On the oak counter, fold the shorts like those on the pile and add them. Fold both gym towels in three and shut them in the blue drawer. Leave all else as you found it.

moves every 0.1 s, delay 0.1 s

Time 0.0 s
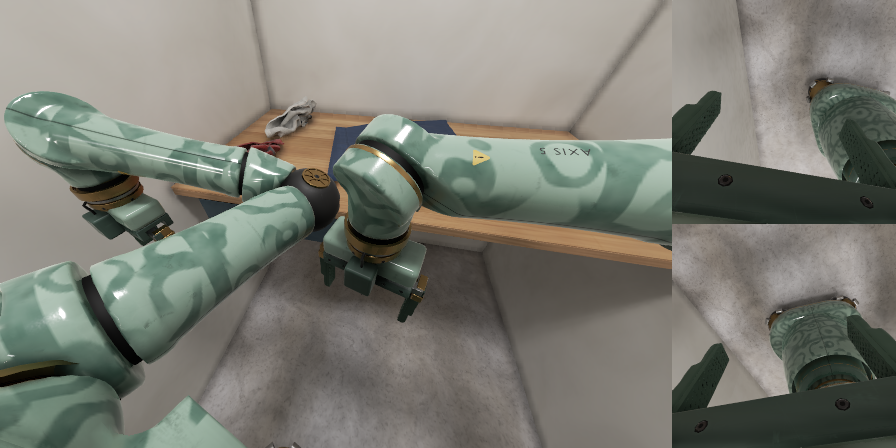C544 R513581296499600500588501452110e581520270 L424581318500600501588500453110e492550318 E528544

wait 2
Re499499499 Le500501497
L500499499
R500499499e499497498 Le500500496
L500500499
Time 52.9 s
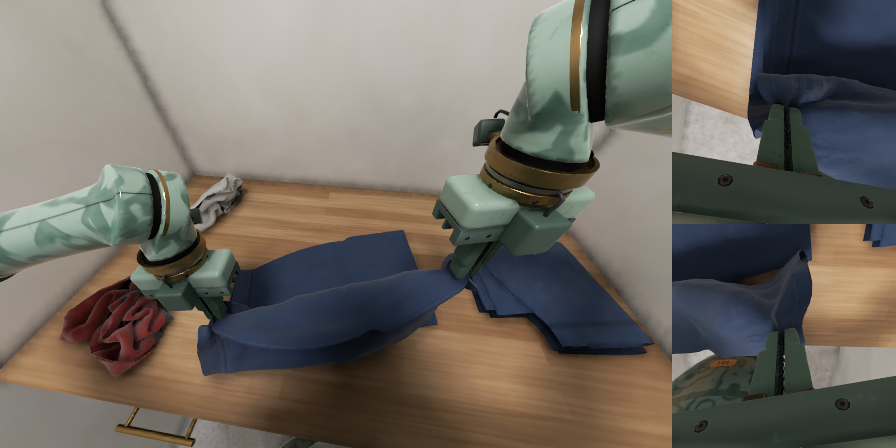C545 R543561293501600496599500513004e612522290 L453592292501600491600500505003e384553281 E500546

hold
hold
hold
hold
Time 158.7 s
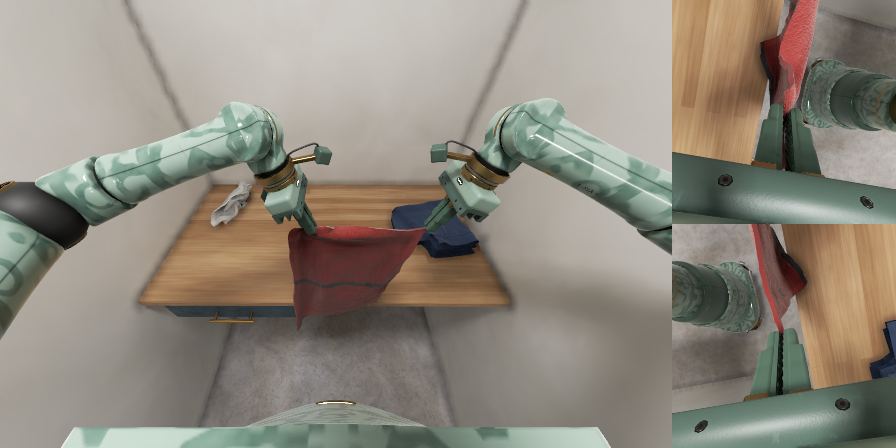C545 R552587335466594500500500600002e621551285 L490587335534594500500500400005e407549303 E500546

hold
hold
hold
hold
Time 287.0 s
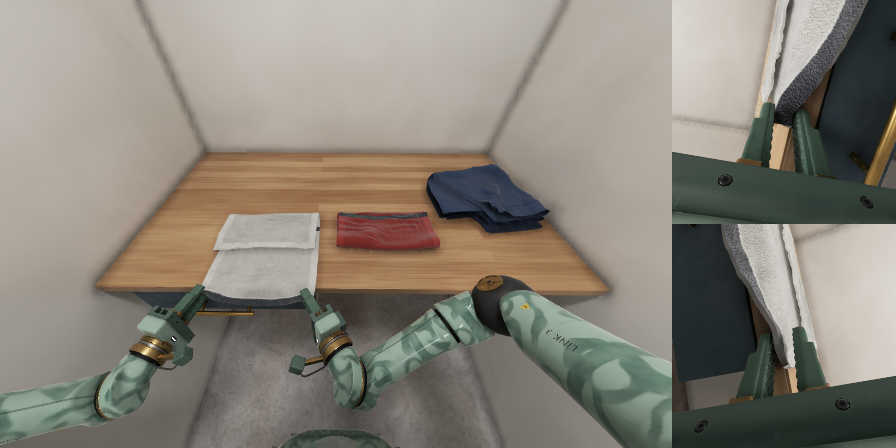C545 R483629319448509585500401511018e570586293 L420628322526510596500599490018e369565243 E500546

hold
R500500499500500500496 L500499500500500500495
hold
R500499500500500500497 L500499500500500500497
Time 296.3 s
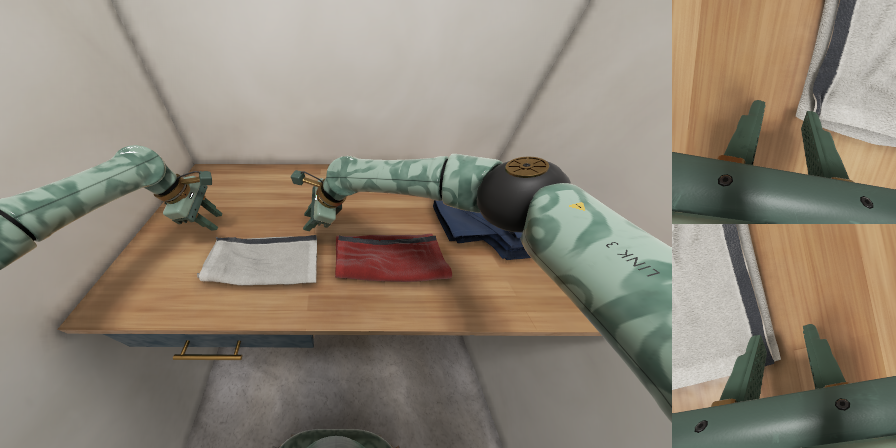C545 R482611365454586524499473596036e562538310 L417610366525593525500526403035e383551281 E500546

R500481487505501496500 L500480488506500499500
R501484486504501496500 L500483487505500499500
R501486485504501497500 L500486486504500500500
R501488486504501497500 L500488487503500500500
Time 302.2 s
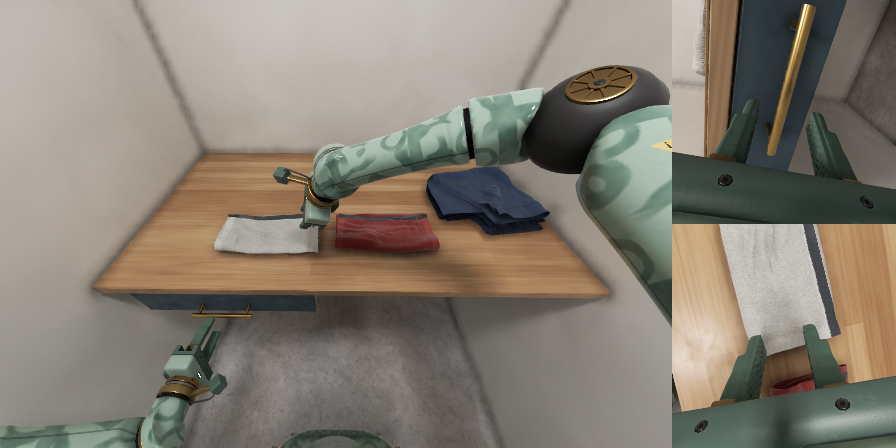C545 R482600356462586535499462593036e562521308 L424648308500526597500597474044e377580244 E500546

L500501505
L500500505
L500500505
L500501505
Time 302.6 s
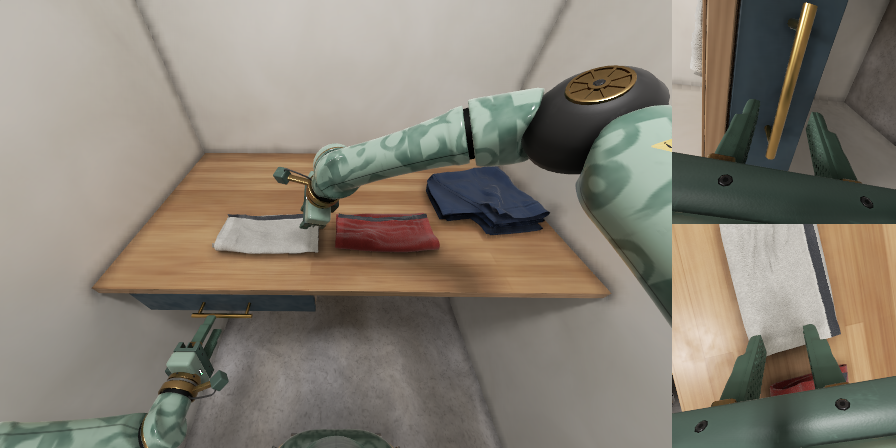C545 R482600356462586535499462593036e562521308 L424649310500526597500597474044e377580245 E500546

L501501506
L501501506
L500501505
L500501505
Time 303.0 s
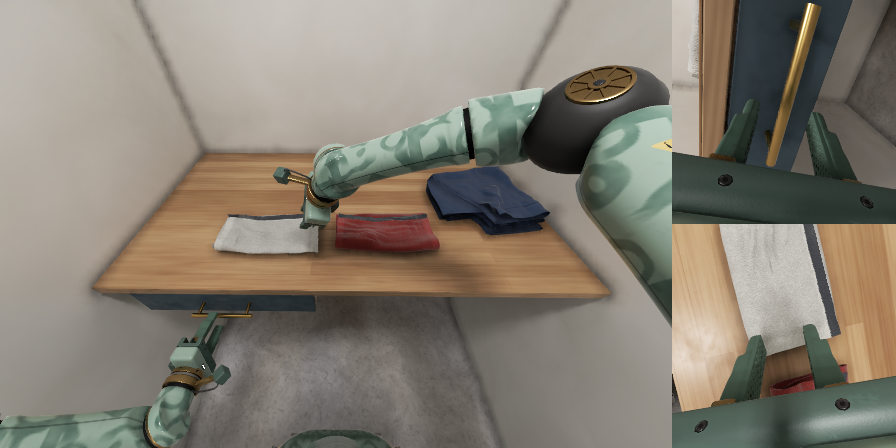C545 R482600356462586535499462593036e562521308 L424649312500526597500597474044e378581246 E500546

L500501505
L500501505
L500500505
L501500506
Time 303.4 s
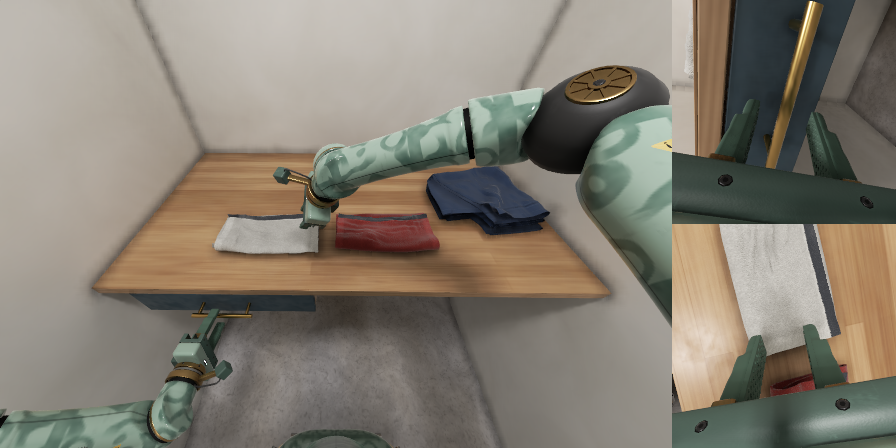C545 R482600356462586535499462593036e562521308 L424650315500526597500597474044e378581247 E500546

L501501506
L500501505
L500501505
L500501505
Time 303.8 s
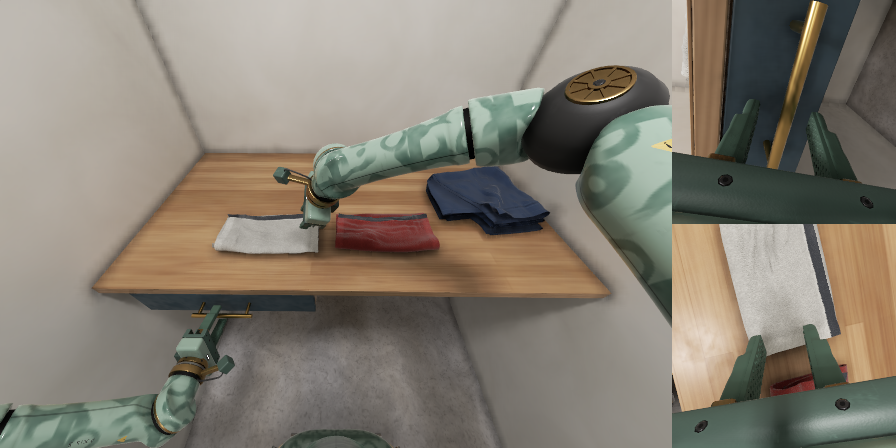C545 R482600356462586535499462593036e562521308 L424650317500526597500597474044e379582248 E500546

L501501506
L500500505
L500499503
hold
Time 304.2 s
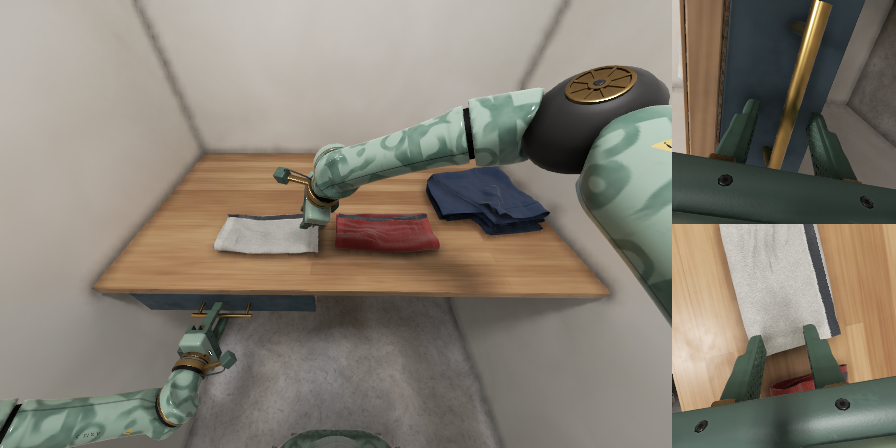C545 R482600356462586535499462593036e562521308 L424651319500526597500597474044e379582249 E500546

hold
hold
L500500500500500500460
L500500500500500500460
L500500500500500500464
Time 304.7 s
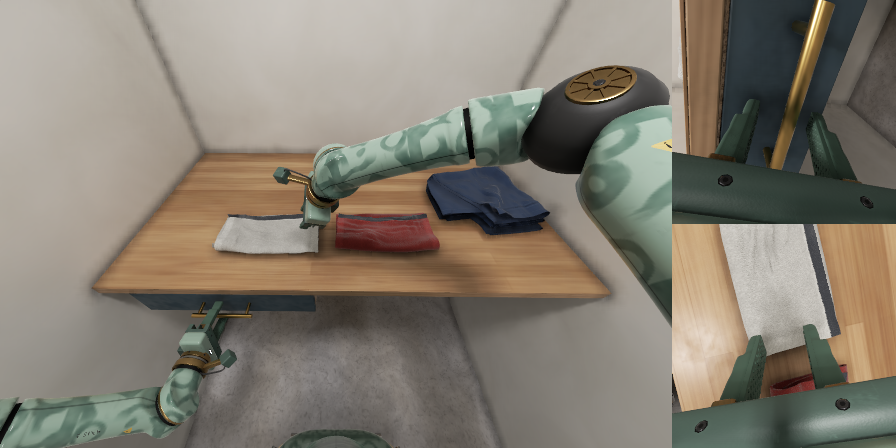C545 R482600356462586535499462593036e562521308 L424651320500526597500597474036e379582249 E500546

hold
hold
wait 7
L500497497
L500497492
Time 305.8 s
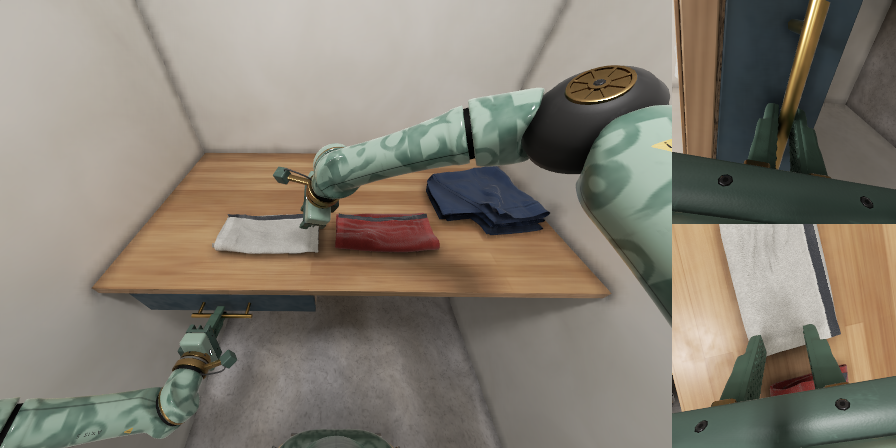C545 R482600356462586535499462593036e562521308 L424651319500527596500596473011e380582249 E500546

L500497487
L500497482
L500497477
L500497474
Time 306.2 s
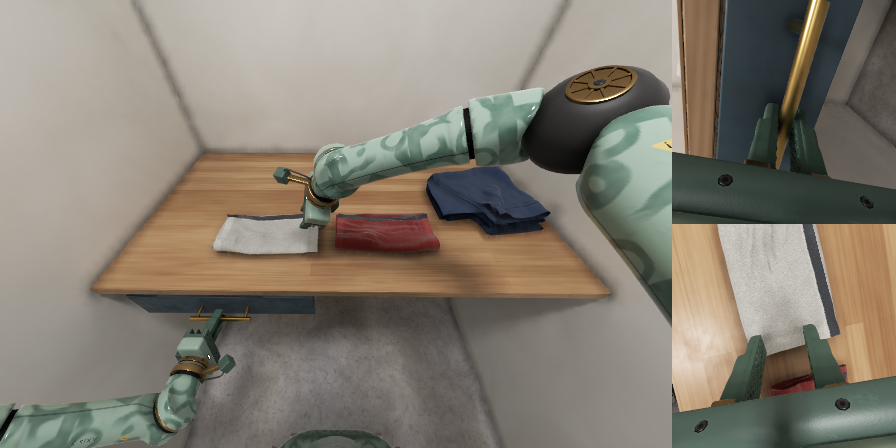C545 R482600355462586535499462593036e562521307 L424651315500526597500597474011e379582246 E500546

L500497475
L500497478
L500497478
L500497477
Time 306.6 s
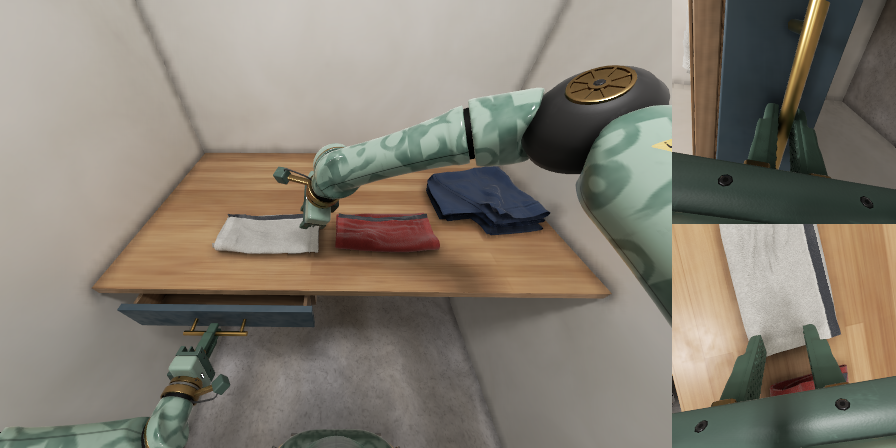C545 R482600356462586535499462593036e562521307 L424651306500526596500596474011e378582242 E500546

L499496475
L499496474
L499496473501500500500
L499496473
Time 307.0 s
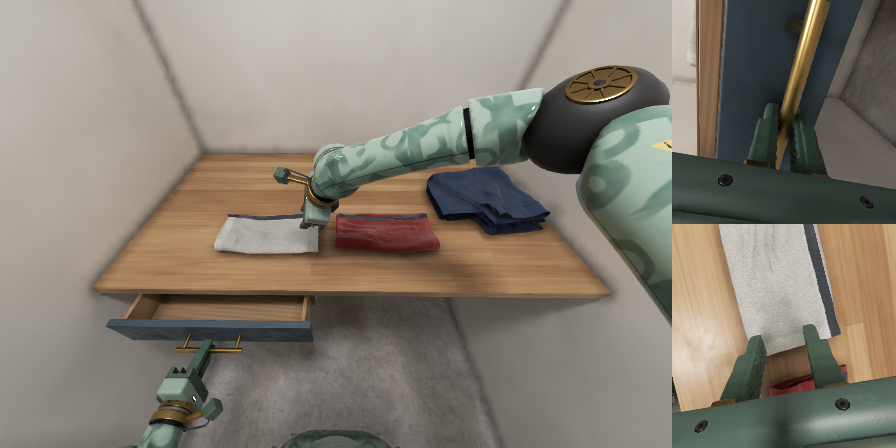C545 R482600356462586535499462593036e562521307 L424651296500526596500596474011e377582238 E500546

L499496471
L499496471
L499496471
L499496471
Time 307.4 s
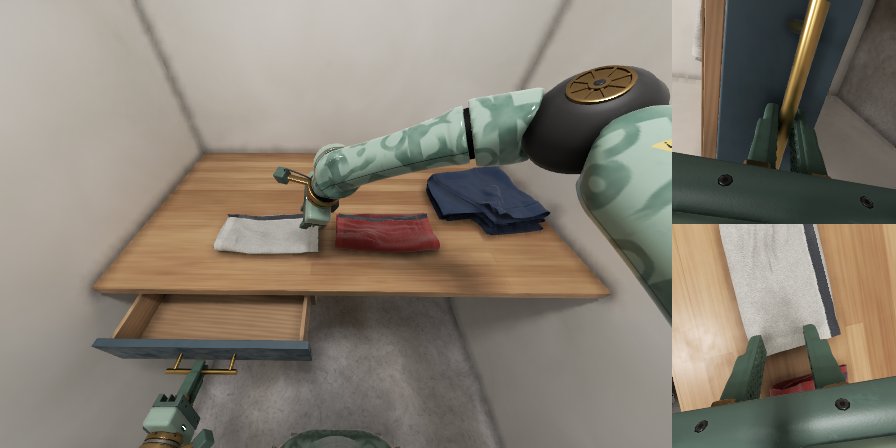C545 R482600356462586535499462593036e562521307 L424651284500526597500597474011e377582233 E500546

L499496471
L499496472
L499496474
L499496475502500500500
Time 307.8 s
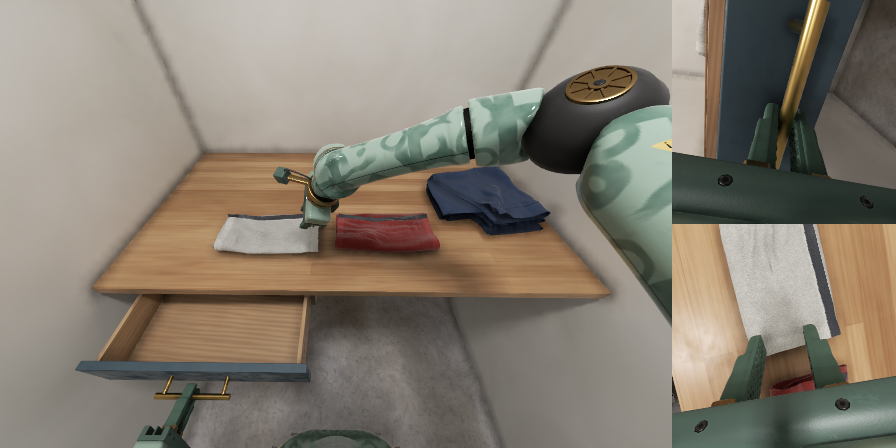C545 R482600356462586535499462593036e562521307 L424652273500526597500597474011e377582228 E500546

L499496476503499500500
L499496477
L499497479
L499497480
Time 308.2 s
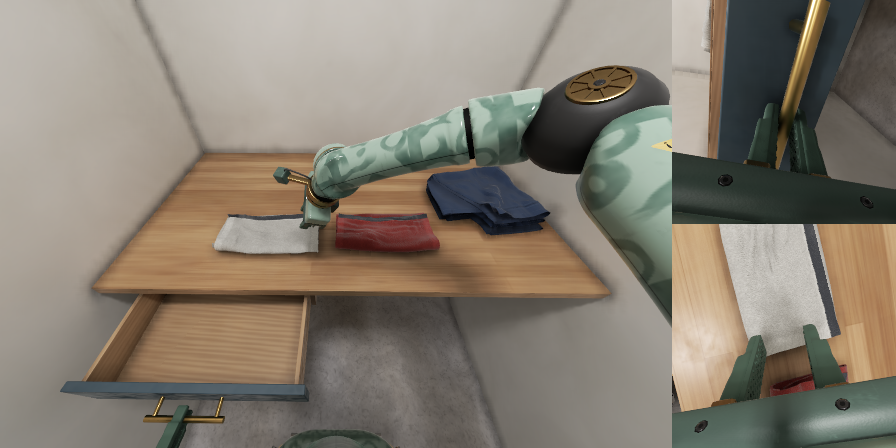C545 R482600356462586535499462593036e562521307 L424652266500524597500597476011e378583225 E500546

L499497481
L499497482
L499497483
L499497484
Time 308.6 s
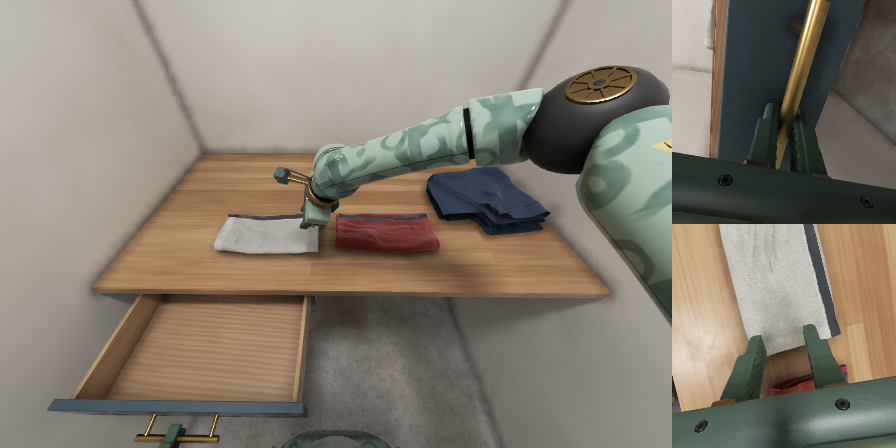C545 R482600356462586535499462593036e562521307 L424652258500524597500597476011e379584220 E500546

L500497487
hold
hold
hold
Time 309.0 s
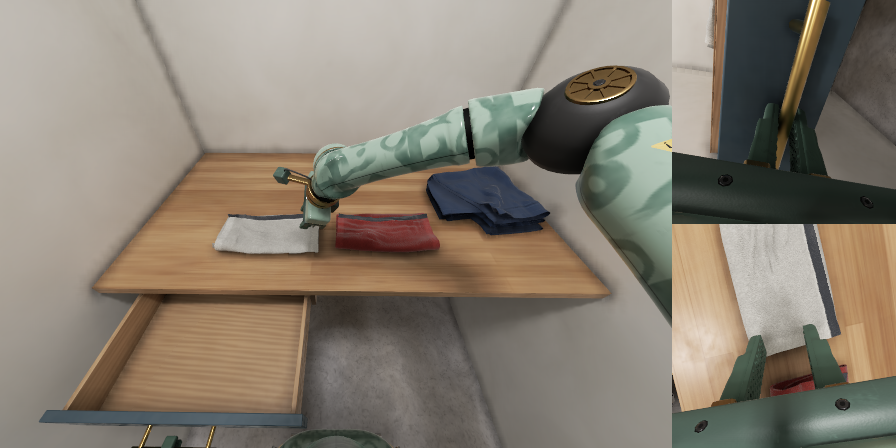C545 R482600356462586535499462593036e562521307 L424652255500524597500597476011e379584219 E500546

L500499500500500500500
hold
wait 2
L500499499500500500534
hold
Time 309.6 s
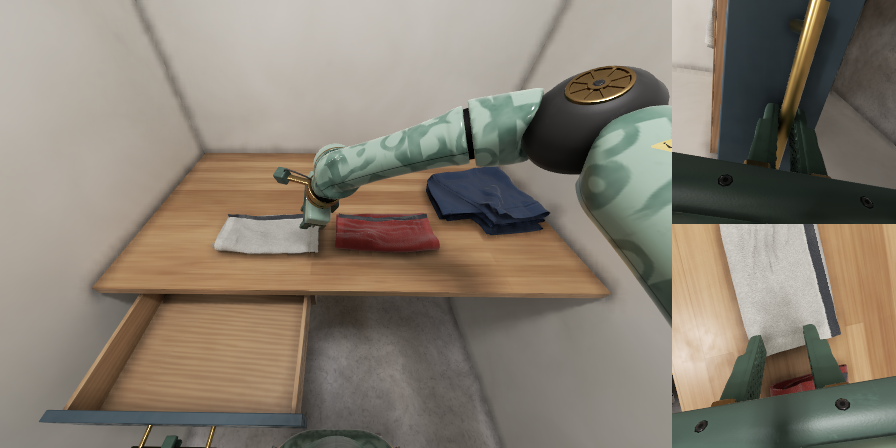C545 R482600356462586535499462593036e562521308 L424652255500524597500597476016e379584219 E500546

hold
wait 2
L501500500
hold
hold
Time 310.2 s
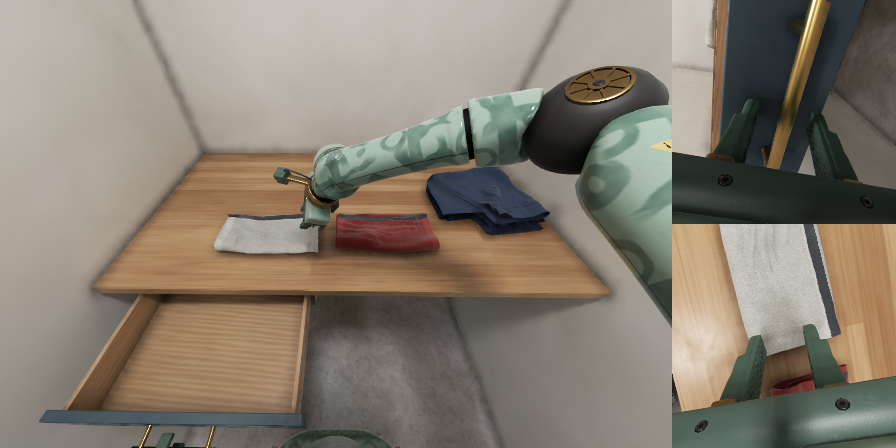C545 R482600356462586535499462593036e562521308 L424652255500524597500597476045e379584219 E500546

hold
R500500500500500500518 L499497487500500500508
R500501500 L498494475
R500502499499500499500 L499492475499500501500
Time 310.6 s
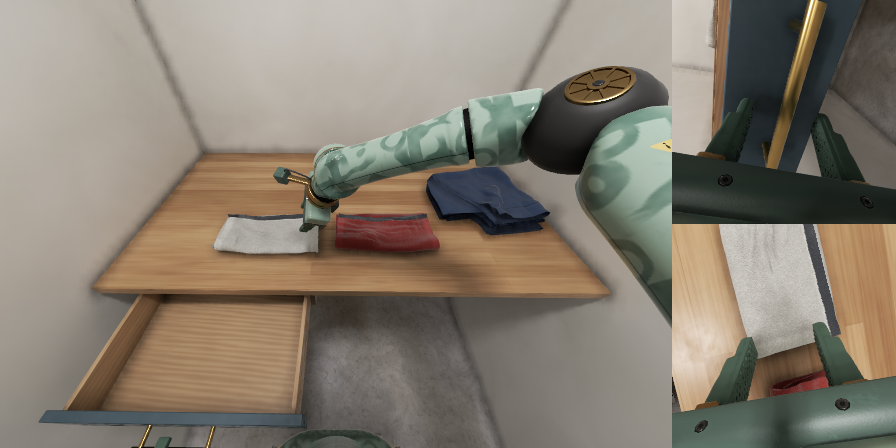C545 R482600356462586535499462593054e562521308 L423650250500524597500597476053e379583216 E500546

R500502499 L499491483498501500500
R500503500499500499500 L500487492497503499500
R500503500 L500483498496506498500
R499503500499501499500 L499476503495508497500
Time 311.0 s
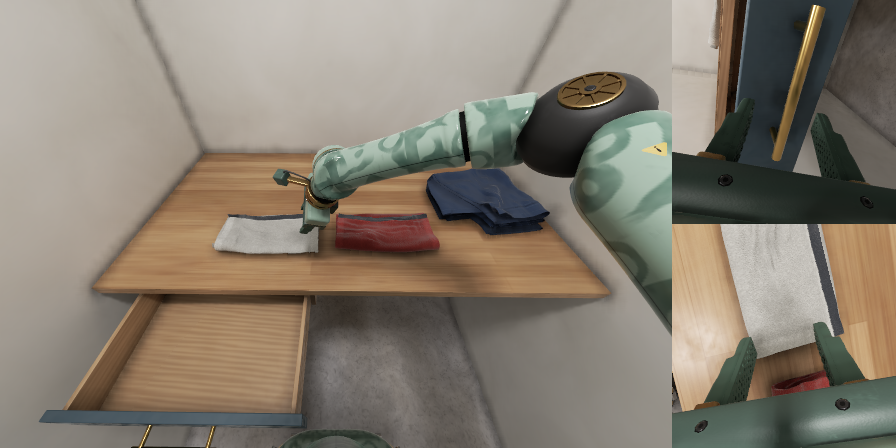C545 R482602356463587534499464593054e561522308 L423645246504529596500596471053e376578217 E500546

R499503500 L498471505495508497500
R500503500499500499500 L497467507495509497500
R500504500499500499500 L496466508494509497500
R500504500 L495470509493509496500
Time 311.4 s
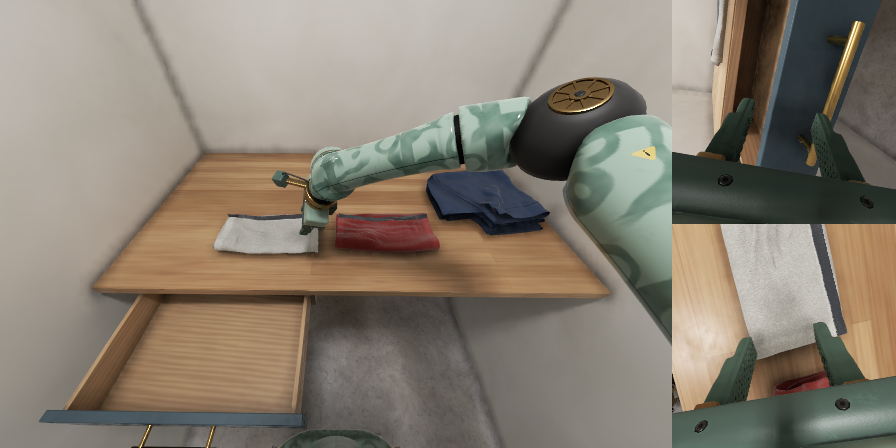C545 R482603356465588532499465594054e560524308 L422632248517536591500593463053e367561223 E500546

R499504500499501499500 L495476511493509496500
R499504500498501499500 L495483516492507496500
R499504499498500499500 L496489521491505497500
R500505499498500499500 L497492529490504497500
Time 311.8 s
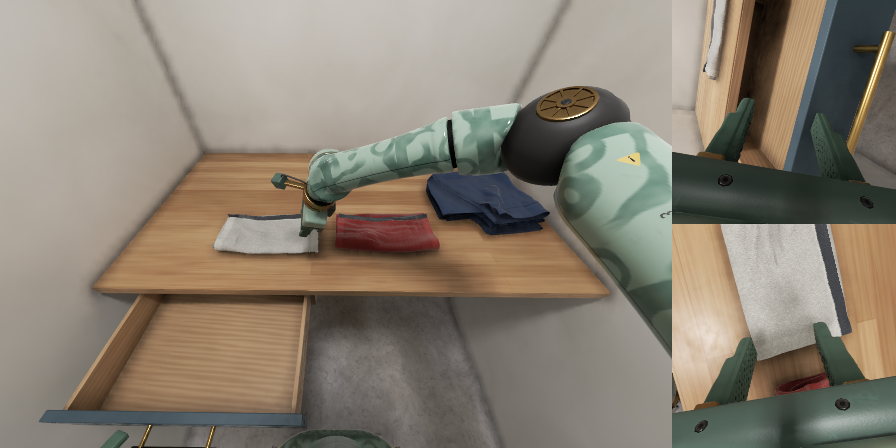C545 R481605356466589531500467594054e559525308 L420625253527545585501588453053e364547228 E500546

R500505500 L497493537490504497500
R500505500499501499500 L498494544489504497500
R500505500498501498500 L499495548488504497500
R499506500 L500495551488504497500e504476499
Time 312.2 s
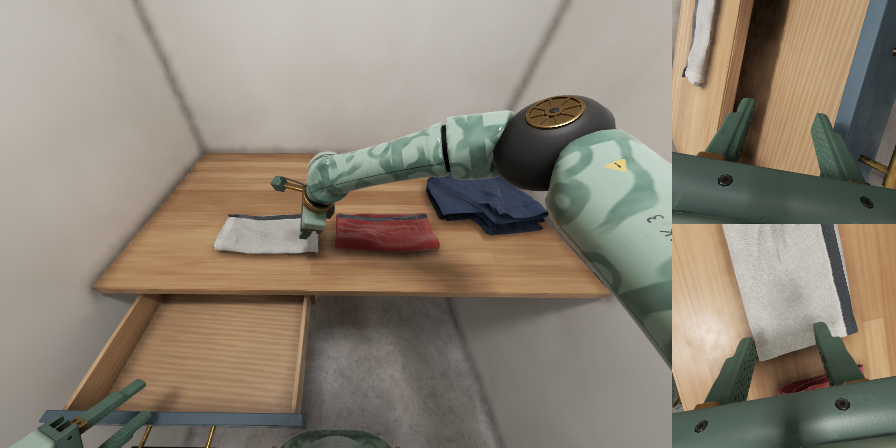C545 R481607356468590529500469595054e557527309 L419623270534556576501580440053e364530232 E500546

R499506500498500499500 L500495552488504497500e503485499
R499506499498500499500 L501494552488504497500
R499505500499501498500 L501494548488503498500
R500505500499501498500 L501494543489502499500
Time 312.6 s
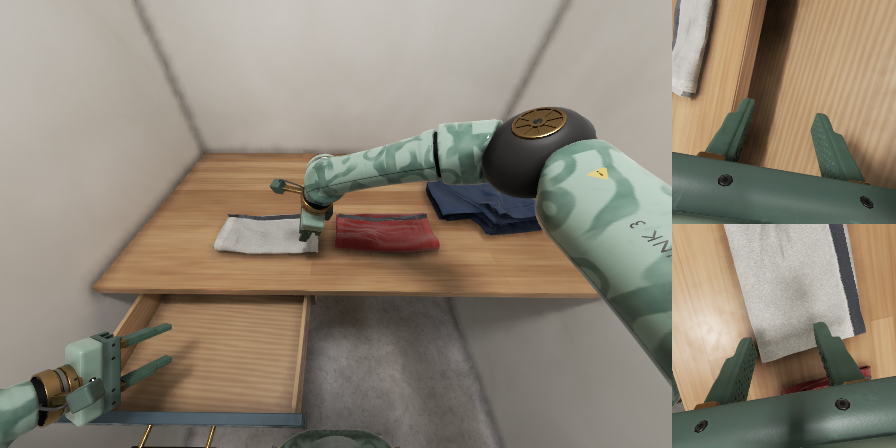C545 R481610356470592527499472596054e555530309 L418620295540568561500567426053e365524233 E500546

R500505500 L500493536490500501500
R499505499498500499500 L501492535491499502500
R500505500498500499500 L503491538491498503500
R500506500498500499500 L503491541491498503500
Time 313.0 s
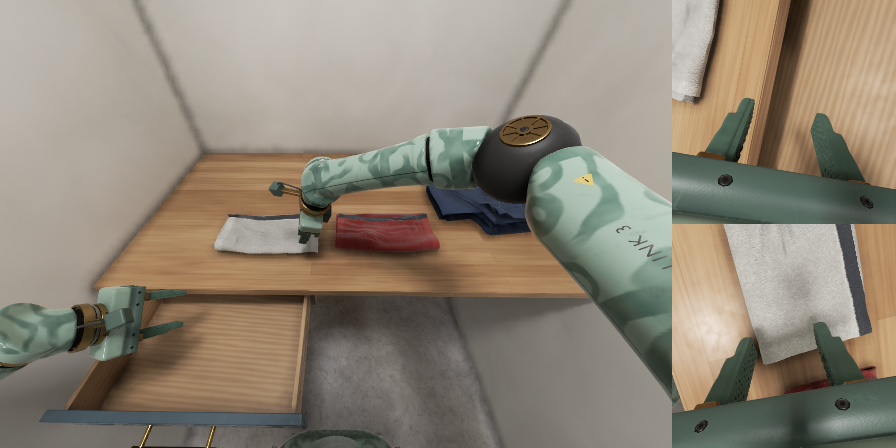C545 R481613356472593525499474597054e553532309 L418617310538577551499556417053e369517250 E500546

R499506500498501499500 L504491541490498502500
R499506500498501498500 L504492539491498502500
R499505500 L504493536491499503500
R499505499499500499500 L503495534492499503500
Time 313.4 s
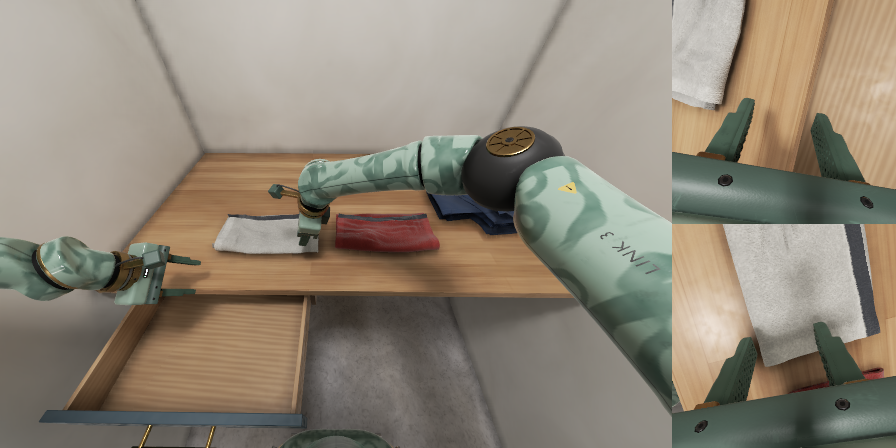C545 R480616356474594522500477597054e551535309 L419614327534585540499543410053e382507270 E500546

R500505499499500499500 L503496532492498502500
R500505499498501499500 L502499530493498502500
R499505500498501499500 L502501528493499504500
R499505500 L502503527493499504500
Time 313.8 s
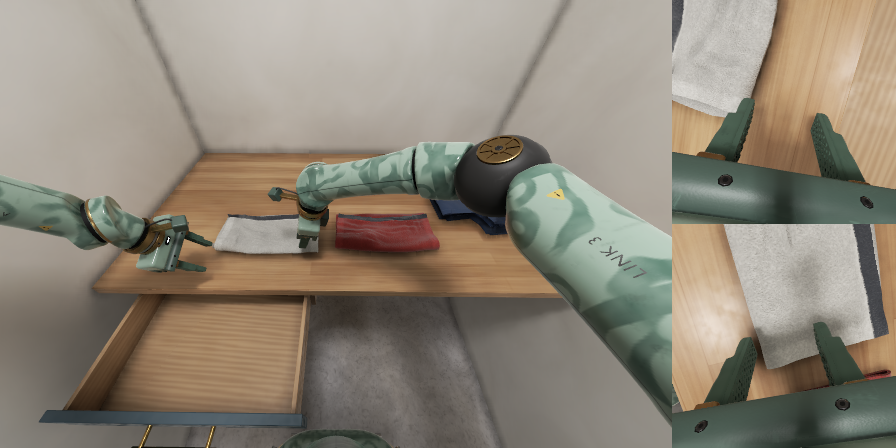C545 R480618356476595520500479598054e549537308 L420614340529590531500533405053e395505283 E500546

R499505500499500498500 L504504526494499504500e519509521
R500504500 L503506524494499503500e507516514
R499504499499500499500 L501507523495499503500e504520513
R500504500498501499500 L501507522495499504500e504520512
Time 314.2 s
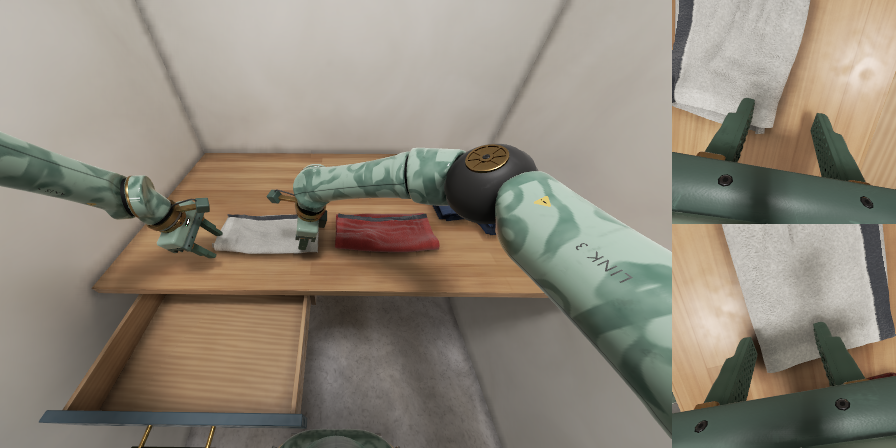C545 R480620356478596519500480598054e548539308 L421616349525594524500524403053e400508290 E500546

R499505500498501499500 L503508521495499504500e503523512
R499503499 L502506517496499503500e503520510
L500504508
R501500500
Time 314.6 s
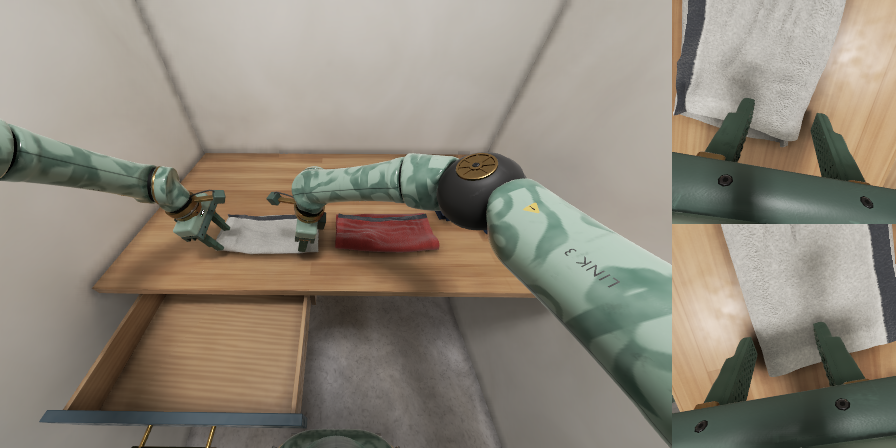C545 R479622356479596517501483598054e546541308 L422619357520596517500518402053e402518295 E500546

hold
hold
hold
hold
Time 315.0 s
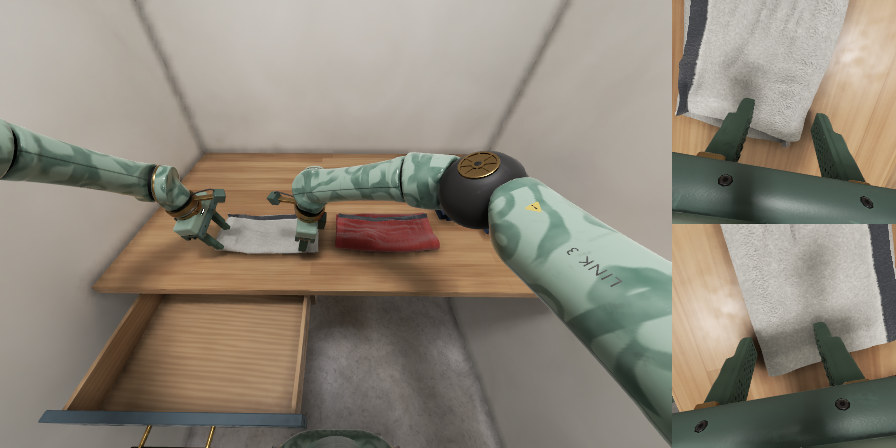C545 R479622356479596517501482598054e546541308 L422619357520596518500518402053e402518295 E500546

R500501499 L500501499
R500503499 L501504499
R500504499 L501506500
R500504500 L501506500e497507500
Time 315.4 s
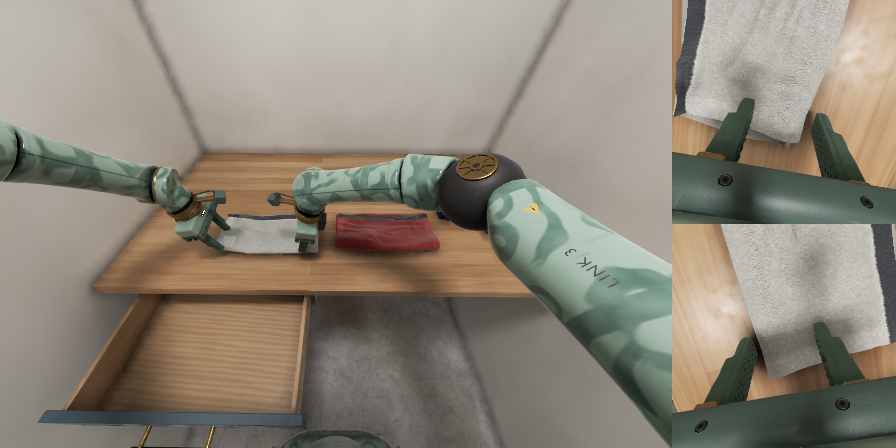C545 R479623356479596517501483598054e546542308 L422620357520596518500518402053e402519295 E500546

R500504500500500499500 L500505499
R500504499 L500504499
R500504499 L500505500499501500500
R500505499 L501505500
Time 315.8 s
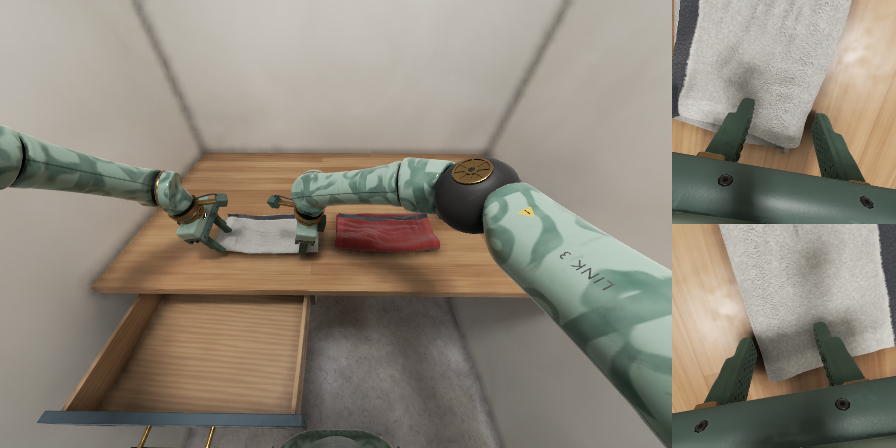C545 R479624356480596517500483598054e545543307 L422622357520596517500518402053e401521295 E500546

R500505499e497501498 L501505500
R500504499 L501505499
R500503499 L501505499
R500505499 L501506499
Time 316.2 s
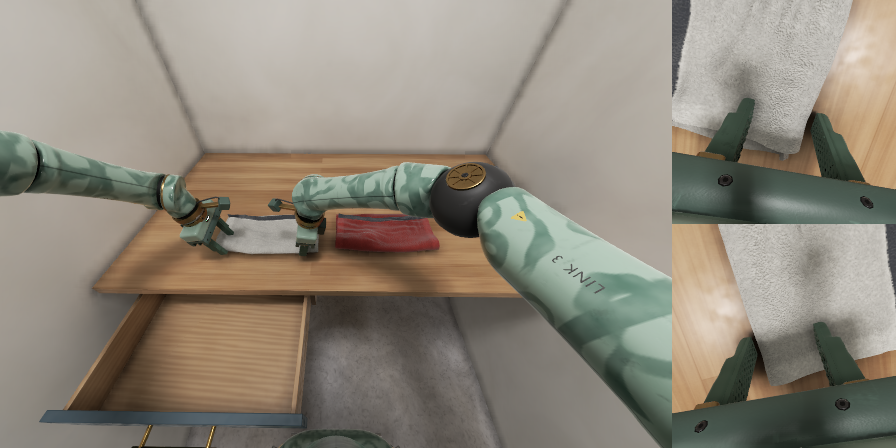C545 R479627356480596517501483598054e544544307 L422625358521596517499517401053e402523296 E500546

R500503500 L501504500
hold
hold
hold
R501501500 L500500500
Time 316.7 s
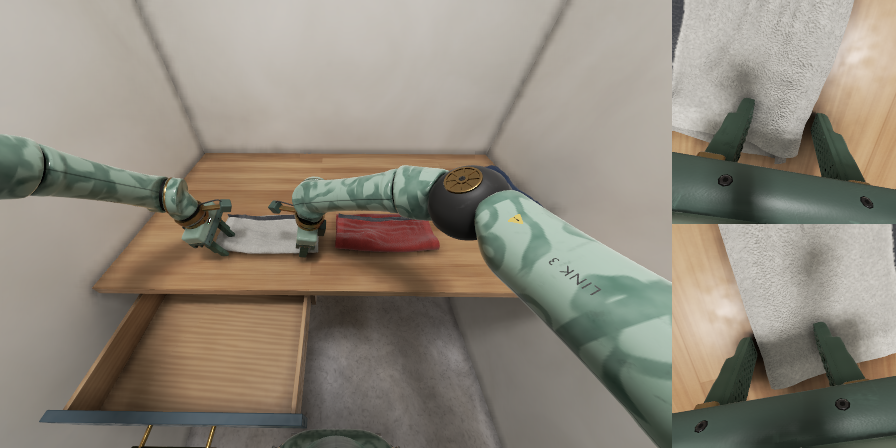C545 R479628356480596517500483598054e544545307 L423627358521596517499517402053e402524297 E500546

R501502500 L500501500
R500502500 L500502499
R500502501 L500503499
R500502501 L500503499
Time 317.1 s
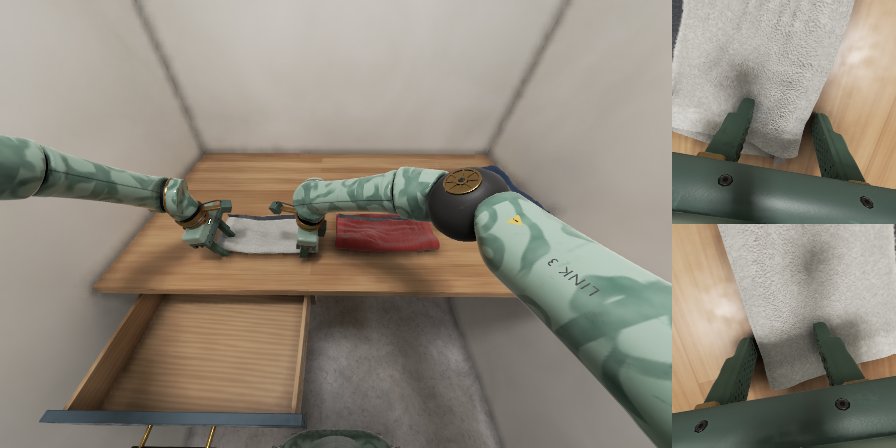C545 R479629356480596517500483598054e543546307 L423627358521596517499517402053e402525297 E500546

R500502500 L500502500
R500502500 L500502500
R500503501
hold
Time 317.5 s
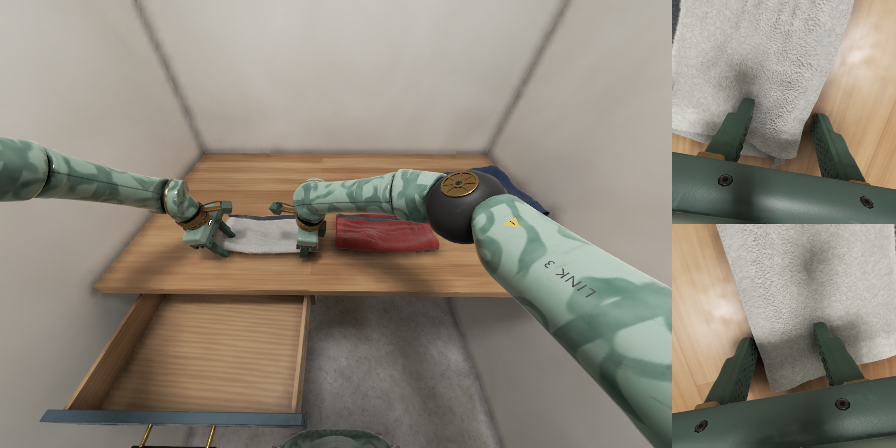C545 R479629356480596517500483598054e543547307 L422628358520596517499517402053e402526297 E500546

L500503500
R500502500
hold
hold
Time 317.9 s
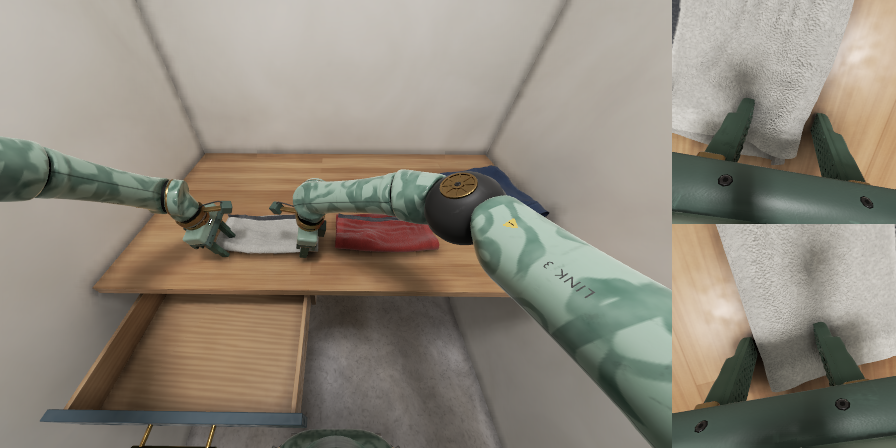C545 R479629356480596517500483599054e543547307 L422628358520596517499517401053e402526297 E500546

R500503501500500500497 L500502500500500499497
L500502500500500499496
R500502502500500500497 L500502502500500500497
R500502503
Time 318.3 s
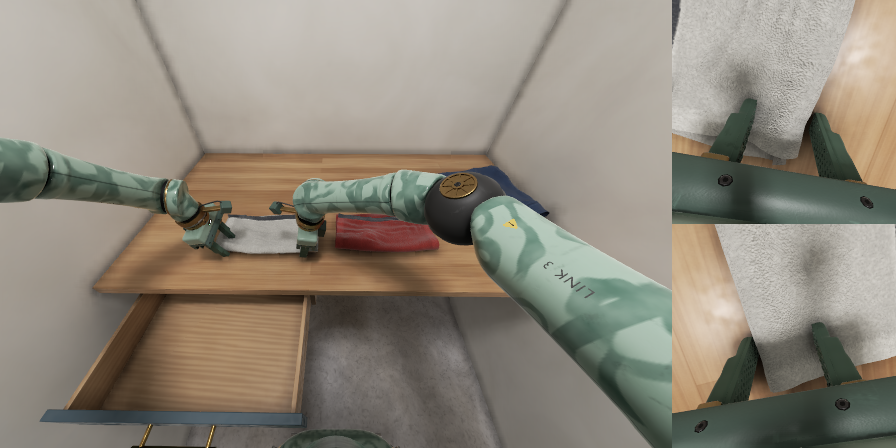C545 R479630357480597517500483599048e543547307 L423628358521596516499517401048e402526297 E500546

R500502503501500500497 L500502503501500500497
R500502503
R499501503500500500497 L500502502500500500497
R499502504 L500502503
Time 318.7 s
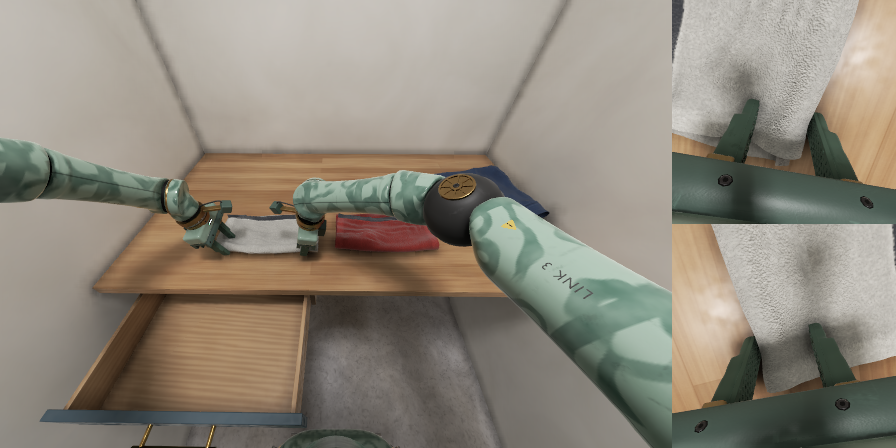C545 R479630357480596517500483598043e542548307 L422628359521596517499518402042e402526298 E500546

R500501503500500501497 L500502503500500500497
R500501502
R500501502500500500497 L500502502500500500497
R500502501
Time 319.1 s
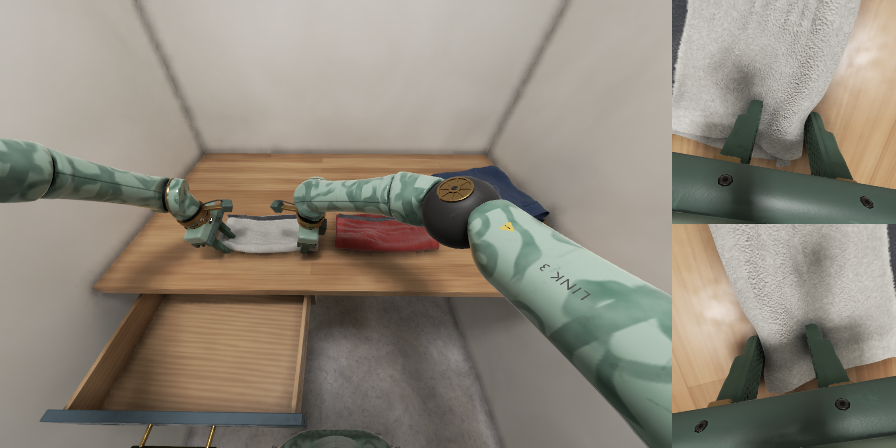C545 R479630358479596517500483599040e542548307 L423628359521596517500517402039e402527298 E500546

R500502500500500500497 L500502501500500500497
hold
R500502500500500500497 L500503499499500500497
R500503500
